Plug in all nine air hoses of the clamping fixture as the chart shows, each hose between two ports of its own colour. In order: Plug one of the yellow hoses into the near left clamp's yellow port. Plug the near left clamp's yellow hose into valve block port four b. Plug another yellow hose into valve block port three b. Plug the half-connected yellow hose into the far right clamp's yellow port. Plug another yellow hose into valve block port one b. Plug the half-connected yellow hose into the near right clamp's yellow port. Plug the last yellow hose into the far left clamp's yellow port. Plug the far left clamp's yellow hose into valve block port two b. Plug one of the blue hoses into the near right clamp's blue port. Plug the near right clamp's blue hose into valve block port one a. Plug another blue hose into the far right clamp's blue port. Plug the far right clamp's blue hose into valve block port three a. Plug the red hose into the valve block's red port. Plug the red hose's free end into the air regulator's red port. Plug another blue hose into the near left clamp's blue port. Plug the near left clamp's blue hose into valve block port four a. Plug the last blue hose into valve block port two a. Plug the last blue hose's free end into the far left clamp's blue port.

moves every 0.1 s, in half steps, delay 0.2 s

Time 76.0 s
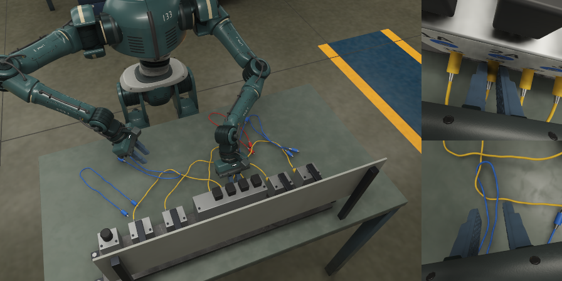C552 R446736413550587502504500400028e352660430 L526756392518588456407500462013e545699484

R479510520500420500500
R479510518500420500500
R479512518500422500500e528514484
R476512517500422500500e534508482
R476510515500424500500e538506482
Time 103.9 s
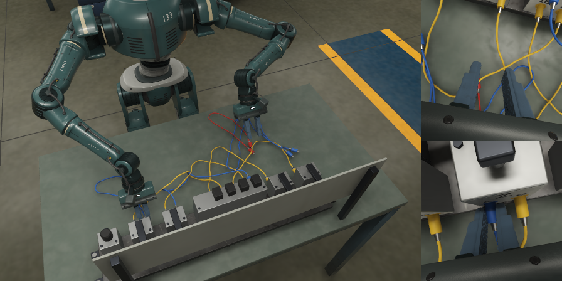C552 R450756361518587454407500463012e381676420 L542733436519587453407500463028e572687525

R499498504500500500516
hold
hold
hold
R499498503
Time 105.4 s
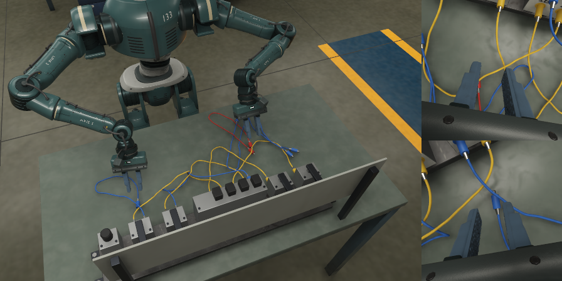C552 R438751388509586450401501484028e366672424 L542733437519586453407500463028e572686525

R501502502
hold
R499504498500500500495
R502528493
R504552488497502499500
R503560490e520528497
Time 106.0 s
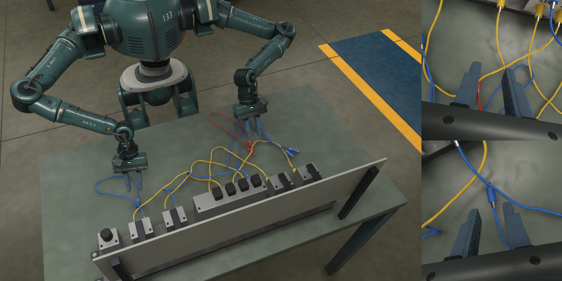C552 R438753389508586450401500485023e367674424 L542733437519586453407500463028e572686525

R501548496
R500530500
R500518500
R502506489
R504502480
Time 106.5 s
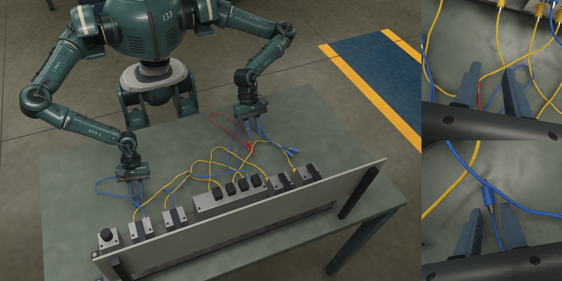C552 R438765387508586449401500486023e370679423 L542733437519587453407500463028e572686525

R504500475
R504500475
hold
hold
hold
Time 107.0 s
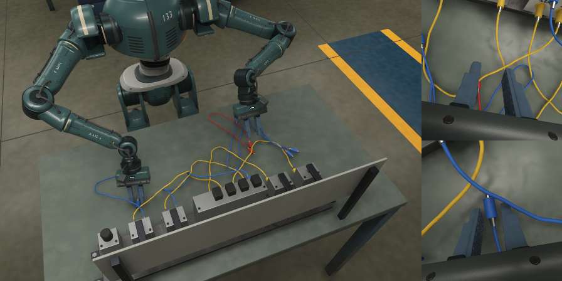C552 R439766382508586449401500486023e372680423 L542733437519587453407500463028e572686525

hold
hold
R501500502498502501500
hold
R503502501500500500477
R500500500
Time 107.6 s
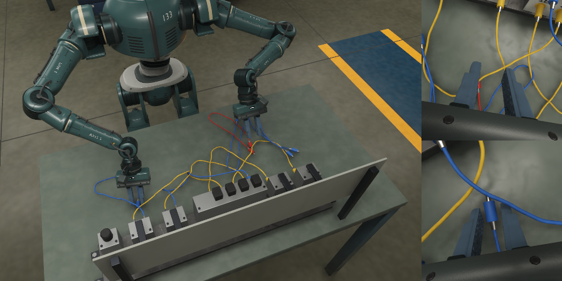C552 R439766382507586449401500486023e372680423 L542733437519587453407500463028e572686525

R500500500
hold
R499500504
R496496525
R492486545
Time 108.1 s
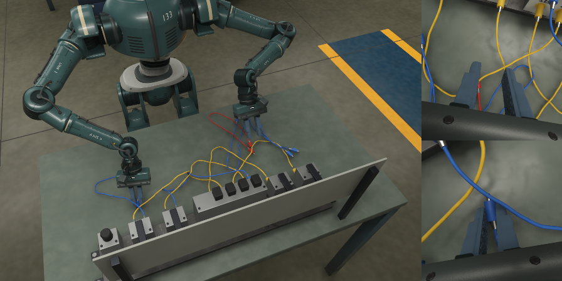C552 R439766382507586449401500486012e372680423 L542733437519587453407500463028e572686525

R499466539e487480500
R506450517e497470497
R508462504
hold
hold
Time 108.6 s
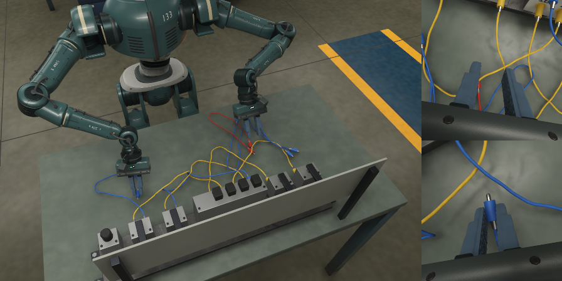C552 R440758389507586449401500486013e369676423 L542733437519586453407500463028e572686525

hold
R532464506500496500500
R567428515501492502500
R594420520501490502500e564464484 L500500500
R603438523501488502500e578470486
R614452522502488499500e590480490
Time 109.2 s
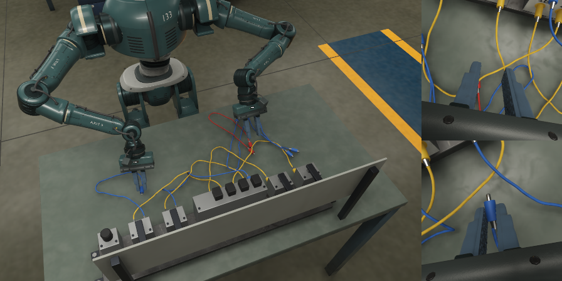C552 R448748391509586450402500483013e376671421 L542733437519587453407500463028e572686525

R618462522502488499500e598488495
R619474520500488500500e601496503
R621482519500488500500e605498510
R622488517499488498500
R623494512499488498500
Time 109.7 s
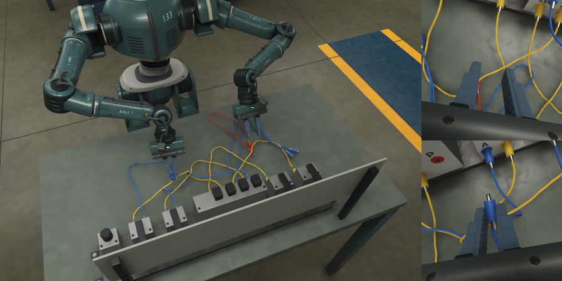C552 R478738396513586451404499472013e402668420 L542733437519587453407500463028e572686525

R623506506500490500500
R618516497500492500500
R595524486499494498500
R562528476499494498500
R529520479
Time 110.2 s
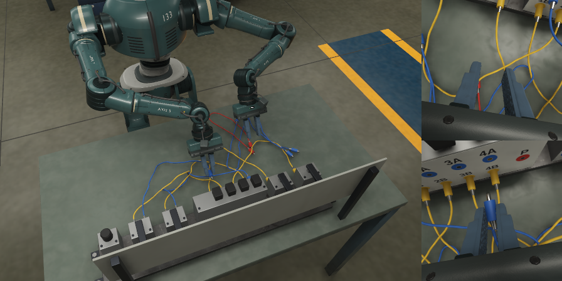C552 R509739397517587453407499465013e429674430 L542733437519587453407500463028e572686525

Re509500507
hold
hold
hold
R500504487500502500500 L500510517500502500500
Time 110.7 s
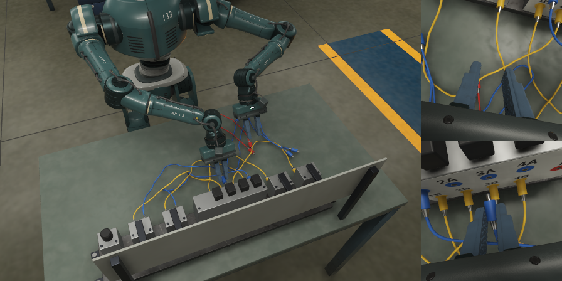C552 R515742395519587454407500462013e433676432 L542733437519587453407500463028e572686525

R501506478500504500500 L499522539500506500500
R503504478 L497538558500512500500
R507500483 L497548569500516500500
R507500485 L496556573500518500500
R505500485 L495560570501518502500
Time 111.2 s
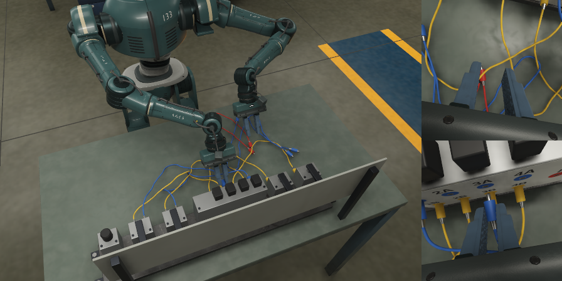C552 R515743391518587453407500464013e435678434 L542739445516586452405500469028e574685536

R507500483 L497556552501512502500
R509500478497500499500 L498548530500506500500
R510500473 L500530513
R511500471
R509500471
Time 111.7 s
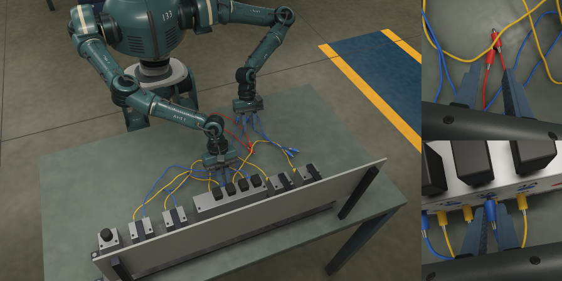C552 R516743388517587454407500464013e438679436 L541752459511586451402500479028e573683546

hold
hold
hold
L501502497
hold
hold
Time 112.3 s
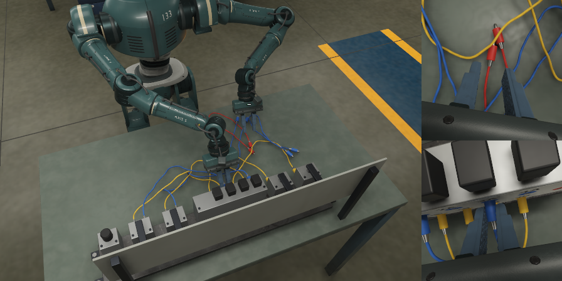C552 R517743387517588455407499464012e439679437 L541752459511586451402500479028e573683546

R506500481
R503500490
R496500501
R495500504
hold
R497498503
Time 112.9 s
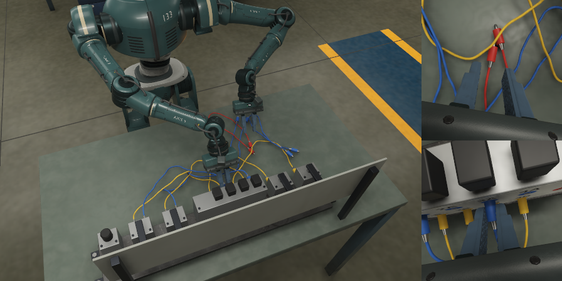C552 R517743387519586453407500464012e436679435 L541753458510587451402500479028e574683546

hold
L500504500500502500495
L499526498
L499550496500500500500
L499556496
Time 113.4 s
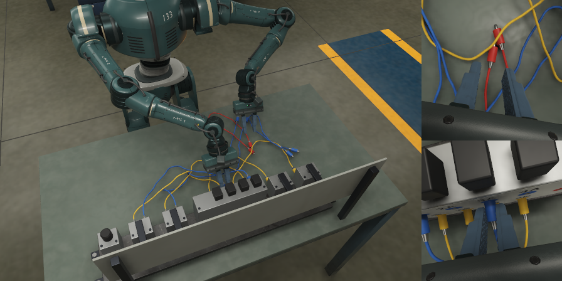C552 R517743387519586453407500464012e436679435 L541755458510587451402500479023e573684546

L498548501
L499530503
L500516500
L502506489
L505500477e501504478
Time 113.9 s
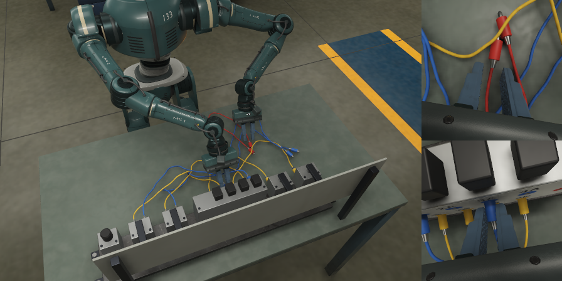C552 R517743387519586453407500464012e436679435 L541765458510587451402500479023e572689544

L506500468
L506500468
L504500482
hold
hold
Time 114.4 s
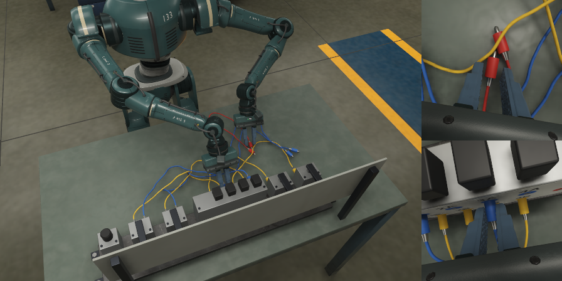C552 R517743387519586453407500464012e436679435 L542765451510587451402499479022e572691539

hold
hold
hold
R496498506501502502516 L503500501499498498500
L503500503499496498500
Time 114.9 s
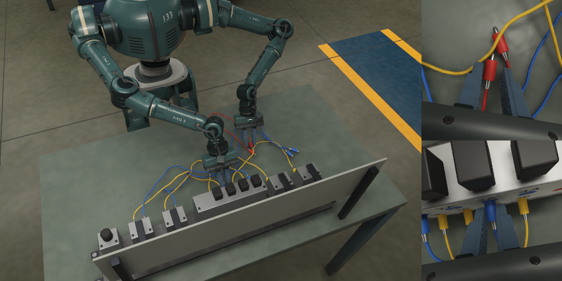C552 R517743387519586453407500464012e436679435 L542765451510587451402500479023e572691539

L503500503
R496494506 L503500503499500498477
R490476514
R478456521e465460472 L500500500500500500500
R452444534e438448456
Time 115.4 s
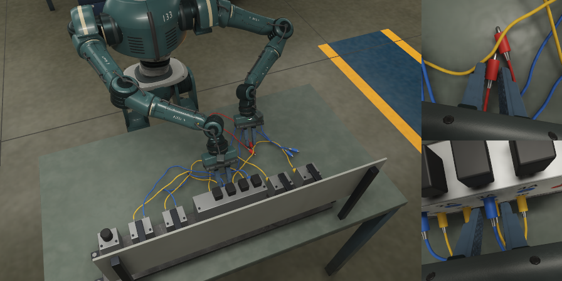C552 R516741389518586453407500464028e435678434 L543765452512586450403501478013e572691539

R425442541e415442449
R407454543
R396468541 L499500503
R391484540 L495496521
R388492537503500501500 L490488537
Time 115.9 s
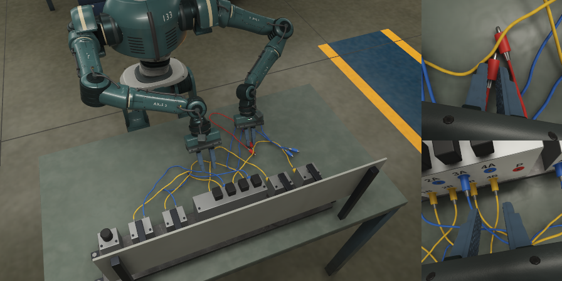C552 R497729399518586452407500464028e414665423 L543765452512586451403500478012e572691539

R385498534e397484485 L485466529
R392504529e402486492 L486448509
R430506518e440494498 L491460499500498500500
Re481498500
R499502503 L500500500
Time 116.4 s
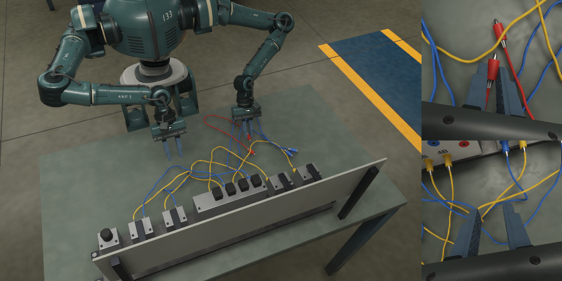C552 R471728407519586453407500464028e390662420 L540757457512586451403501477012e573686544

hold
hold
hold
hold
R455506511 L466464487501498502500
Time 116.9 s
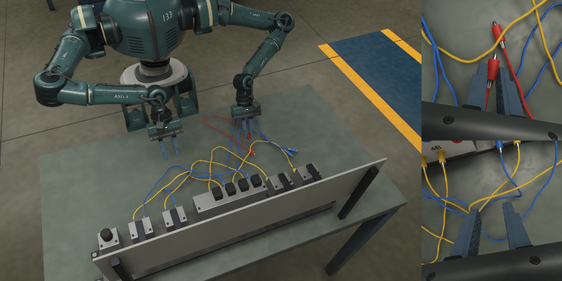C552 R471728407518587453407500464028e390662420 L540757457512586451403501477012e573687543

R411512523500498500500 L429432474499498503500
R382516526 L402426456498496501500
R388518526e395506522 L399446442500494500500e479546385
R410520521e411504525 L402464426501494502500e463546365
R435516514 L410476417501494502500
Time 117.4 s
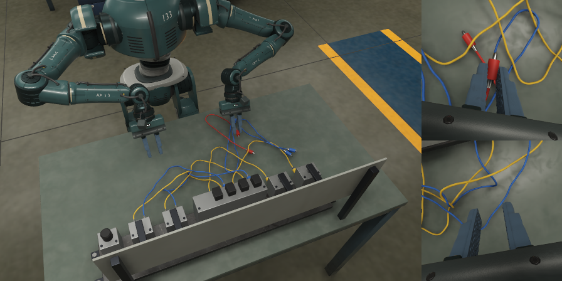C552 R450731413519586453407500463028e370663423 L523745449513586451403500474012e571693528

R462508507 L415486407500494500500
R484504503 L423492400500494500500
L431500395500494500500
L438504390498494501500
L447508385498494501500e421498413
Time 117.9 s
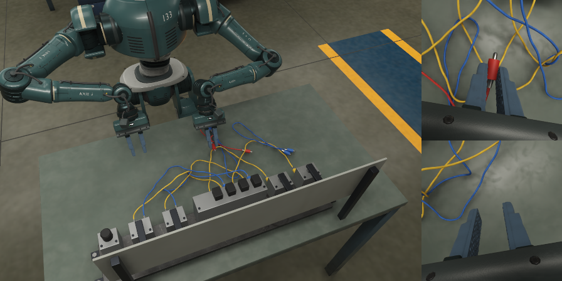C552 R441733415518586453407500463028e361664426 L502741426515587453405500469012e554702496

L455512384498496501500e422490423
L467518382500496500500e419490431
L474524382e415490439
L489526402497498499500e432490456
L500526428
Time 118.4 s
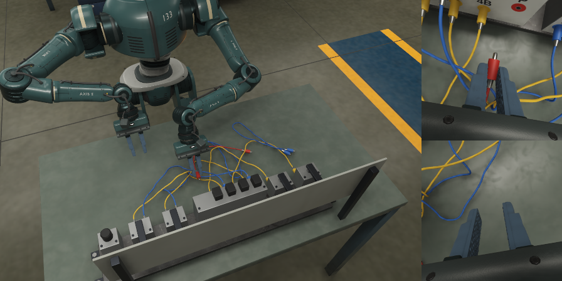C552 R441733415518587453407500463028e361664426 L490745396517587454407500464012e532700476

L506516462
L505506485498500501500
hold
hold
hold
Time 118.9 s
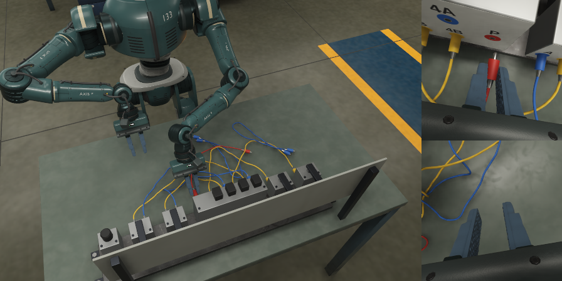C552 R442733415518587453407500463028e361664426 L490748386518586453407500464012e525699472

hold
hold
L502502499
hold
hold
hold
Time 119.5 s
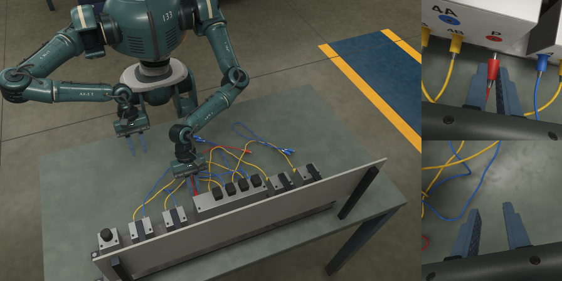C552 R441733415518587453407500463028e361664426 L490749386518586453407500464012e525699472

R500498500 L507502495
L513504489503500501500
L512502485
L507500485
L505500485
L505500485
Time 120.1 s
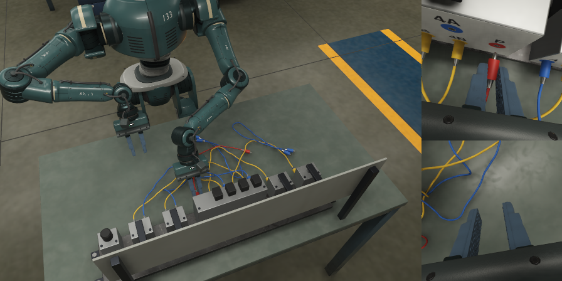C552 R442733415518587453407500463028e361664426 L492749383517587454407499464012e524699471

L507500483
L510500480
L510500475
L512500473
L512500475
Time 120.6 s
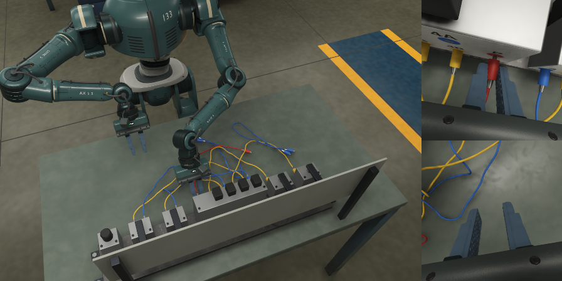C552 R441733415518586453407500463028e361664426 L493749381517588455407500464012e521698470

R501502497502500499500
hold
L508498480493500498500
hold
hold
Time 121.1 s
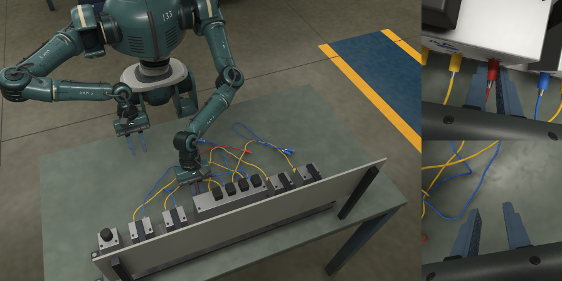C552 R442733415519587454407500463028e361664426 L494749380517588456407500464012e520697469

hold
L509498482
L504498492
L499498503
L498498505
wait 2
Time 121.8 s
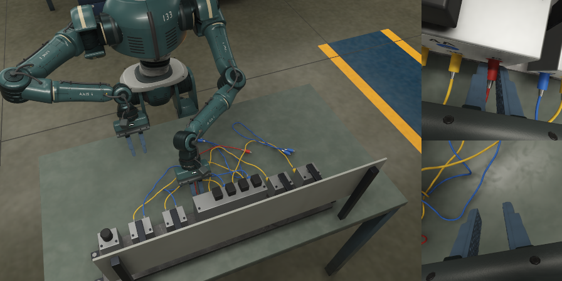C552 R442733414518587454407500463028e361664426 L494749380518587453407499464012e522698470

hold
L498498505
hold
R499498504
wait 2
R500500500
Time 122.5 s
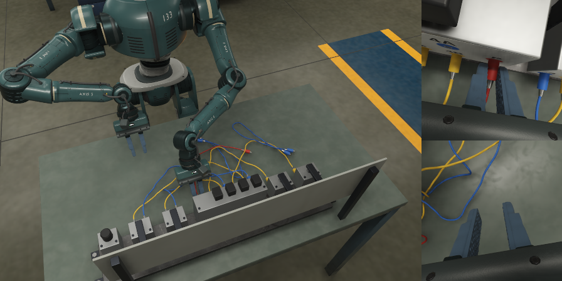C552 R442733415518587454407500463028e361664426 L494749380518586453407499464012e522698470

hold
L498498505502500499516
hold
L499498504500500500500
hold
hold
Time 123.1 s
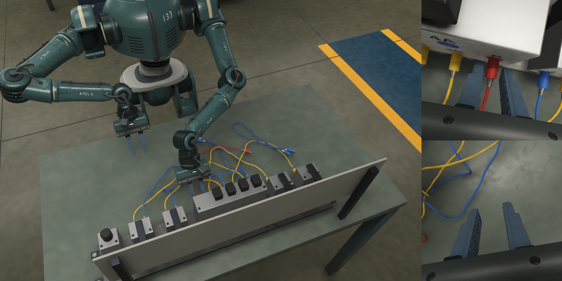C552 R442733415518587454407500463028e361664426 L493749381518587453407500464028e522698471

hold
L501488508500502500500
L499466522500508500500
L509448544500520500500
L523442571500536500500e599486548
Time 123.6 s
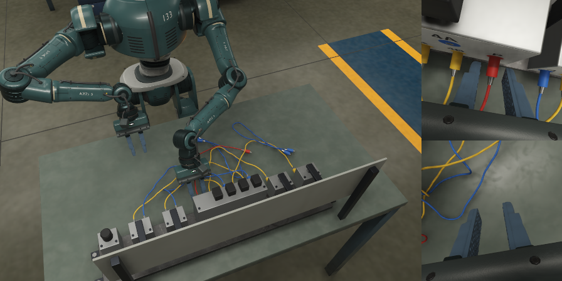C552 R441733415518587454407500463028e361664426 L494748382517587453406500465028e525698472

R517500505500496500500 L539448588502550499500e620482570
R543502515500490500500 L548460594503558501500
R577506526500484500500 L552474594503560501500
R606508535500476500500e601502473 L552484594503562501500
R623510542500468500500e615502479 L554488593502564499500
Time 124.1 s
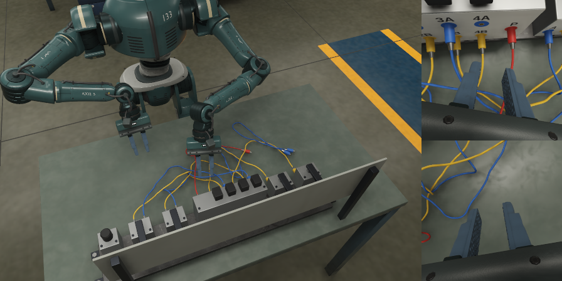C552 R447733417521587455409500459028e369665423 L502735402498587450400500503028e552694489

R628510544498464501500e616508487 L556490593502566499500
R628512544500464500500e613510496 L557494590503564501500
R626514545500462500500 L557496590501564502500
R625516543499460498500 L558500592501566502500
R626518545499460498500e598522519 L560502593502566499500
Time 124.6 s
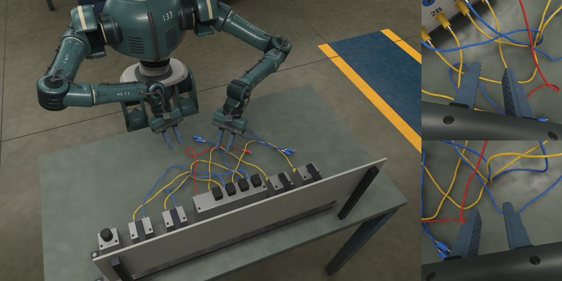C552 R479736427532587462424500435028e399666420 L516732425472587459417500556028e569688515

R625520543499462498500e593516525 L561502591502564499500
R625524543500462500500e594522533 L563504595503564501500
R623528544500464500500e595524541 L567504595503562501500
R621538543501466497500e589534547 L568508597502562499500
R604544536501472497500 L572508598500560500500
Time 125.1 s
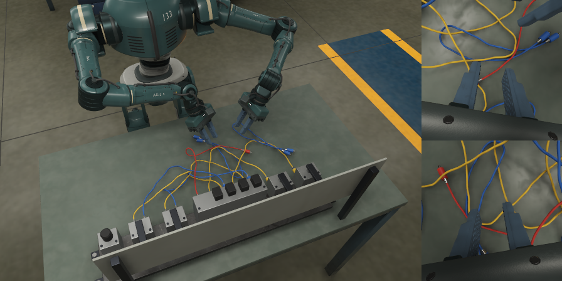C552 R512742438543587475451499413028e424672427 L532732449454587481461500592028e574682534

R574548523499482498500 L575508599500558500500
R541542513499490498500 L568510593502548499500
R516522503 L556508576502534499500
L538506548502518499500
L518504521
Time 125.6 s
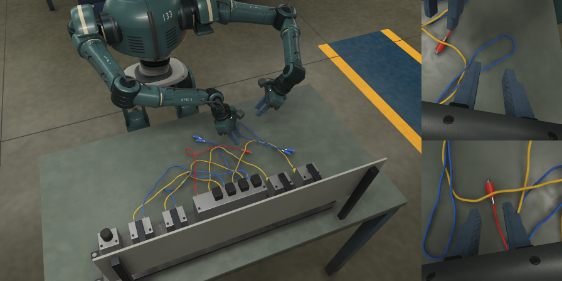C552 R532752445547587483467500406028e437680436 L550734473450587503507500600028e575677546

L504502505
hold
L500500500500500500500
hold
hold
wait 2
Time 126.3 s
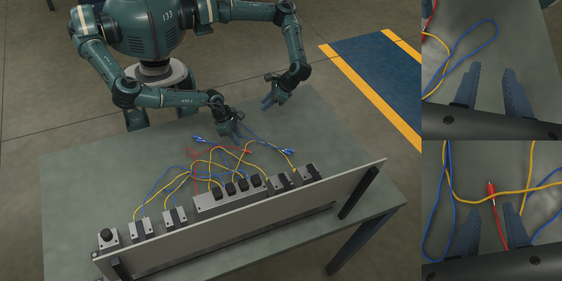C552 R532752445548586483467500406028e437680436 L554735477451587506512500599028e574677548

R499500498
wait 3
R502528499500500500495
R501554497499498498500
R500560500
R499548498e506524511
R500532500
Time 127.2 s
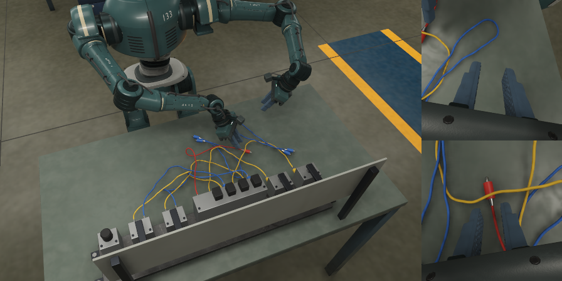C552 R532761444548586484468500405023e437686438 L554735477451587506512500599028e574677548

R502518499
R513506495
R528502490
R538500489
R537500489
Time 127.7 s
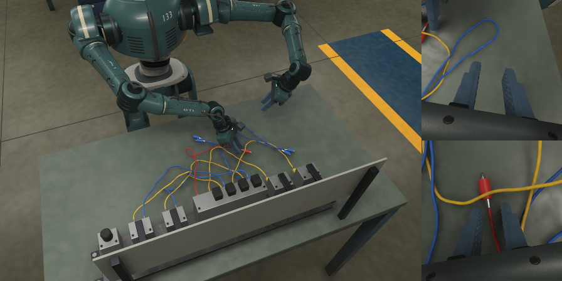C552 R535766443548586484468500405023e440689441 L554735477451587506512500599028e574677548

R523500492
hold
hold
hold
hold
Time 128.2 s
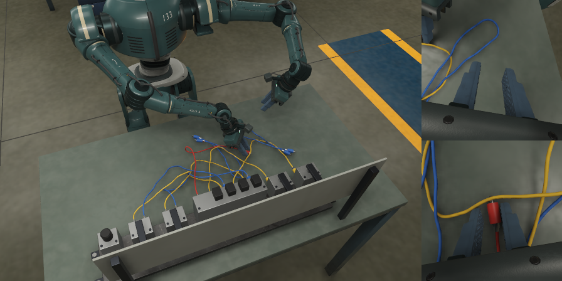C552 R540766442548586484468500405023e444690445 L554735477451587506512500599028e574677548

hold
R496500499500504500500
R492500496500506500500
hold
R497500499500502500477
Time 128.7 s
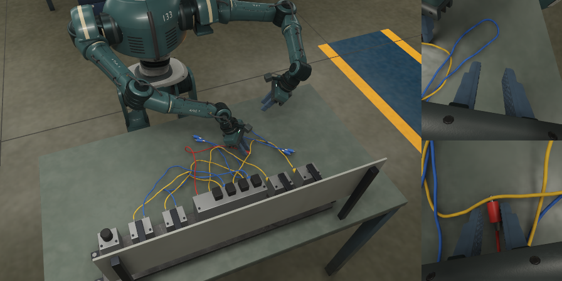C552 R539766442548586483466500406023e443690444 L554735477451587506512500599028e574677548

hold
hold
hold
R494500500
R466496512
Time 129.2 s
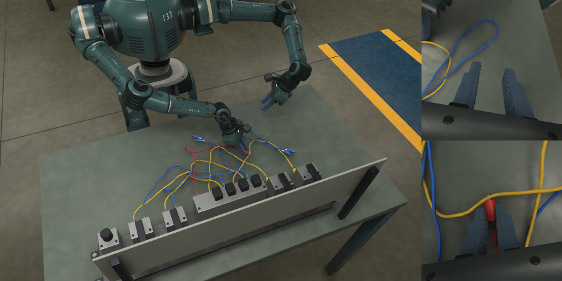C552 R539766441548586482465500406012e443690444 L554735477451587506512500599028e574677548

R439488519
R446466510500502500500e459466455
R471450495e479458469
R493460492
hold
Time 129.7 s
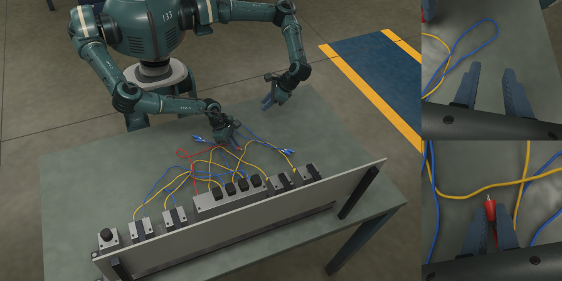C552 R529759443548586482464500407012e436684436 L554735477451587506512500599028e574677548

hold
R500500500
R497494497500502500500
R483458476500508500500
R468420452499512498500
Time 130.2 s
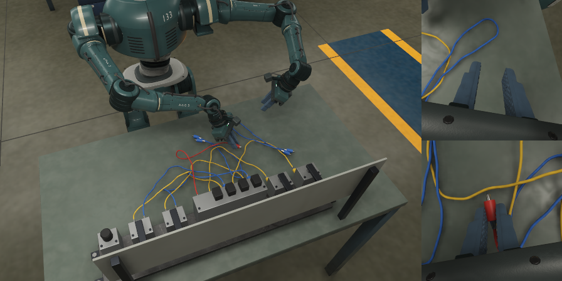C552 R529757443548586482464500407012e435682435 L554735477451587506512500599028e574677548

R455402433500516500500e448434459
R449406427500516500500e443432463
R445414426501518502500
R439420422501518502500
R431428418501520502500
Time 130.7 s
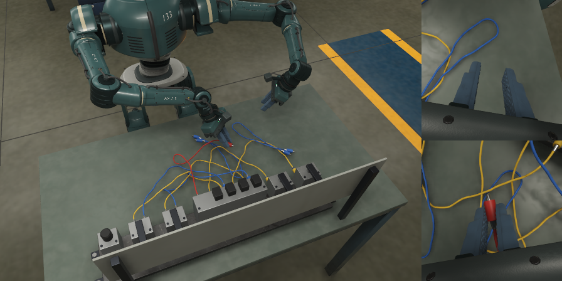C552 R517735427545586475452500412012e422667426 L554735477451587506512500599028e574676548

R426434416500520500500
R420444416500520500500e420464483
R415454415498520501500e424470488
R409464415501520502500e419476492
R405474417501522502500e418488495
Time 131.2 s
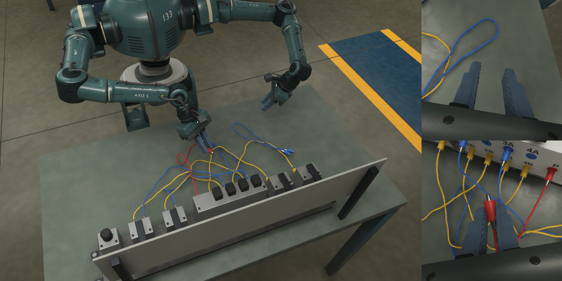C552 R497719406540586467437500422012e401658421 L554735477451587506512500599028e574677548

R401488418500522500500e419494499
R398500421500522500500e420500502
R396512426501520502500e422506506
R395522431501520502500e427514509
R395536435500520500500e434516510
